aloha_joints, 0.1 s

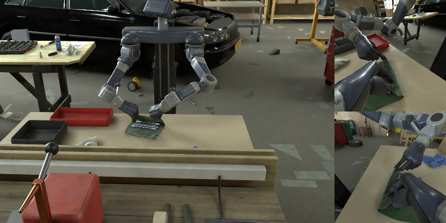R joints 39 45 -49 76 83 -109 -39, 415 -149 890, -52 13 -84, 24 97 0, 0, tips 14 39 125, 17 51 126, 6 45 63, -10 43 56, -22 42 51. L joints 11 69 -75 50 111 -93 -57, 448 -6 890, -46 8 -88, 24 97 -3, 0, tips 15 -40 125, 24 -49 125, 5 -50 126, -10 -43 56, -22 -42 51. Torso joints 562. Base. Camera 2179 151 1744, -90 -5 -43, -6 100 -1
[0.186, 1.204, -1.308, 0.873, 1.930, -1.629, -0.999, 0.00, 0.015, -0.040, 0.125, 0.024, -0.049, 0.125, 0.005, -0.050, 0.126, -0.010, -0.043, 0.056, -0.022, -0.042, 0.051, 0.682, 0.779, -0.849, 1.327, 1.452, -1.906, -0.678, 0.00, 0.014, 0.039, 0.125, 0.017, 0.051, 0.126, 0.006, 0.045, 0.063, -0.010, 0.043, 0.056, -0.022, 0.042, 0.051, 0.562, 0.000, 0.000, 0.000]

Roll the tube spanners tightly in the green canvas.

[0.183, 1.205, -1.307, 0.868, 1.931, -1.631, -1.001, 0.00, 0.018, -0.071, 0.111, 0.019, -0.034, 0.118, 0.005, -0.036, 0.117, -0.011, -0.043, 0.055, -0.021, -0.042, 0.051, 0.680, 0.780, -0.849, 1.325, 1.453, -1.907, -0.679, 0.00, 0.019, 0.071, 0.110, 0.023, 0.022, 0.110, 0.006, 0.044, 0.063, -0.010, 0.043, 0.056, -0.021, 0.041, 0.052, 0.562, 0.000, 0.000, 0.000]
